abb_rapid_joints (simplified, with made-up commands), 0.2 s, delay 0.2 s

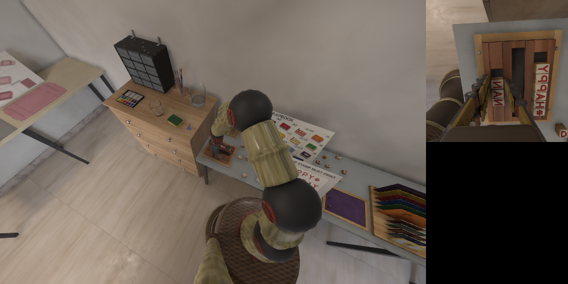R joints -27 21 43 93 0 23 -44, 481 230 44, 0 0 -100, 94 -33 0, 31. Torso joints 285. Base. Camera 44 203 960, 50 6 -86, 12 -99 0
MoveAbsJ [-26.9,20.8,42.8,92.9,0.2,23.2,-43.7], v10, fine, tool0;
g_MoveTo 31.3;
Set_torso [284.8];
Set_base [0.0,0.0,0.0];

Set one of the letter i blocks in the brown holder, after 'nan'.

MoveAbsJ [-25.6,17.4,42.0,95.2,0.1,25.2,-50.4], v150, fine, tool0;
g_MoveTo 38.3;
